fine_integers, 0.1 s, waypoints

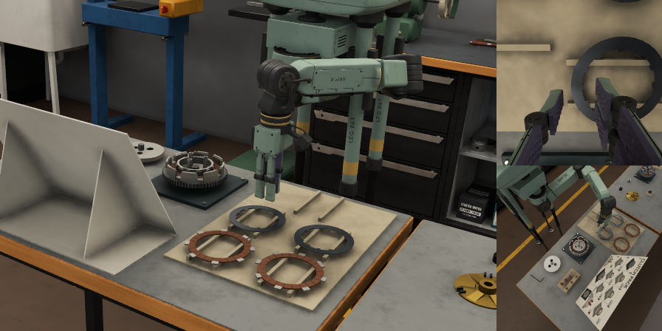R 660 170 64, 0 0 -100, 100 0 0, 33. Base. Camera 1826 771 655, -80 -45 -38, -51 86 5
65962,17014,6440,-22187,-22220,35,3300,0,0,0

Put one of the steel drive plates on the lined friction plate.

66045,16952,5353,-22361,-22085,-92,3300,-31,1,2
